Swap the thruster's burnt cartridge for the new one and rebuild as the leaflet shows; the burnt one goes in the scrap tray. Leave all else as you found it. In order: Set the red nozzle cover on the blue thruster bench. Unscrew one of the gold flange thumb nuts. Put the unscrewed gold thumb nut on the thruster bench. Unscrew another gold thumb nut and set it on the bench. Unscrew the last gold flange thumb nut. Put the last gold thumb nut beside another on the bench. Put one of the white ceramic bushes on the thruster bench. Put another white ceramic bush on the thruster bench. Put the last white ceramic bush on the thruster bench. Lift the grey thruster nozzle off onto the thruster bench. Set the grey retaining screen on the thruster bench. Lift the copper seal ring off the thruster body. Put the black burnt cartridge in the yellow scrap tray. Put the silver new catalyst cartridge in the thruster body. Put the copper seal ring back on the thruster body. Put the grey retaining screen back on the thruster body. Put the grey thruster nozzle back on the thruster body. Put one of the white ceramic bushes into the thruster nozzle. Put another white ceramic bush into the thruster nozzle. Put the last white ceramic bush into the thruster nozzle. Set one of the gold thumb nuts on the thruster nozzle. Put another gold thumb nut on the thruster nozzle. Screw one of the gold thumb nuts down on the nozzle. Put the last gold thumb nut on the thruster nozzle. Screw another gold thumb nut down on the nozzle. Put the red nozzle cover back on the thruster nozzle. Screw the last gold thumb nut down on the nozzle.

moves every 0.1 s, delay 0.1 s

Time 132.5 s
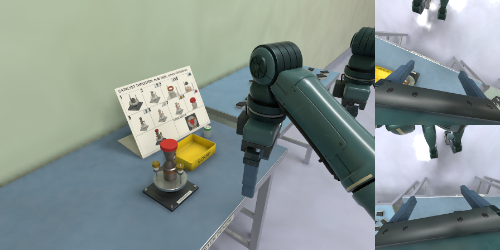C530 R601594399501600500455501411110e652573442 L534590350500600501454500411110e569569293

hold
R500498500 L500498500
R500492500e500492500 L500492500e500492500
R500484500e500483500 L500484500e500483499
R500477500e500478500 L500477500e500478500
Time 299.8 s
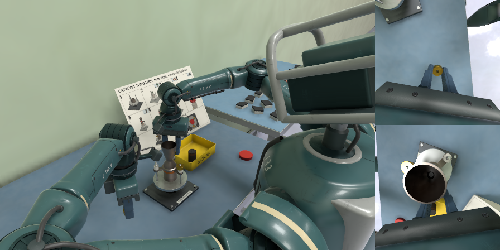C530 R488641433501600499401501516028e557579462 L464635367499600500536501407022e459576292

R509500500
R510500519
R504500524
R496500516
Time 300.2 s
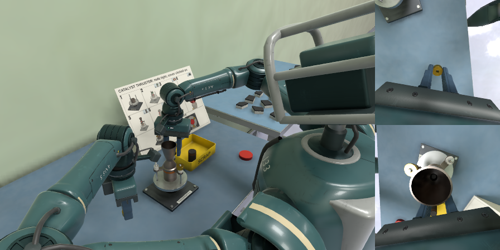C530 R489641437500600499401500516028e560579464 L464635367500600500536501407022e459576292

R490500499
R490500481
R495500475
R502500483e500494498
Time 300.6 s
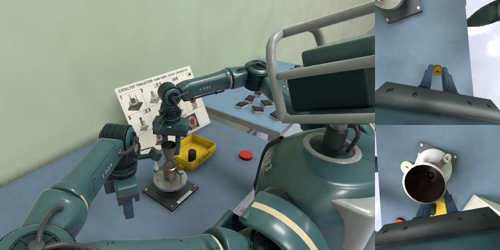C530 R488641434502600499401502516029e557579462 L464635367499600500535501407022e459576292

R508500500
R510500518
R504500524
R496501516
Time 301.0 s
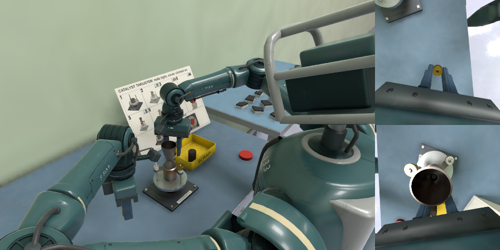C530 R489641437500600499401500516028e560578464 L464635367500600500536501407022e459576292

R490500499
R490500481
R495500475
R503500483
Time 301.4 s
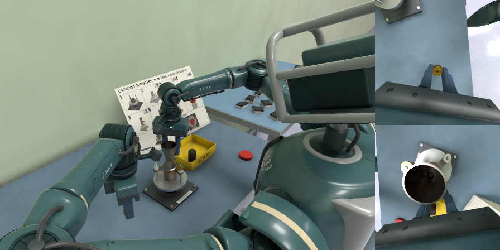C530 R488641433501600499401501516028e557579462 L464635367499600500536501407022e459576292

R508500500
R509500518
R508500523
R507500515
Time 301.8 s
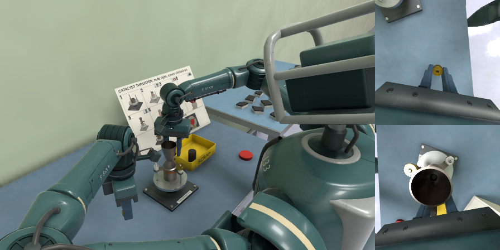C530 R489641437500600499401500516029e560579465 L464635367500600500536501407022e459576292

hold
hold
hold
R495500500
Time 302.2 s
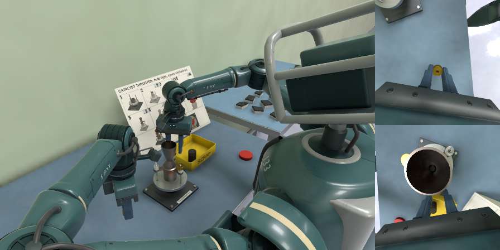C530 R490641439500600499401500516028e561579465 L464635367500600500536501407022e459576292

R489500499
R488500488
R493500477
R498500477
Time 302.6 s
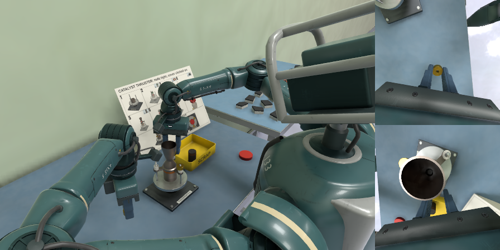C530 R488641435501600499401501516029e557579462 L465635367499600500535501407022e459576292

R506500490e504494501
R510500510
R508500524
R501500522
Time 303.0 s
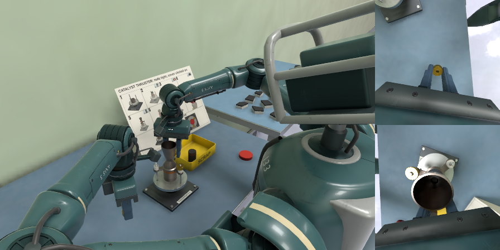C530 R489641436500600499401500515029e560578464 L464635367500600501536501407022e459576292

R494500510500499499500
R493500495500492500500
R499500487500484500500
R500500487500476500500
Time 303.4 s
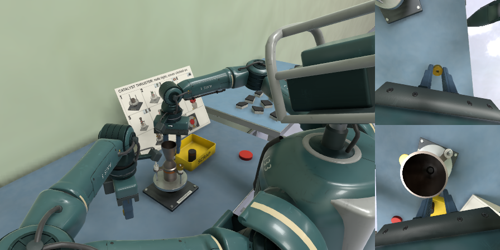C530 R488641437501600499400501505027e558579463 L464635367500600500536501407022e459576292

R500500493500472500500
R500500499500481500500
R501500500500492500500
hold
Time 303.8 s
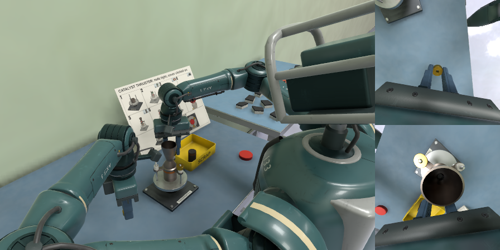C530 R488641435501600499403501478028e558580463 L464635367500600500536501407022e459576292

R500500500500500500489
hold
hold
hold
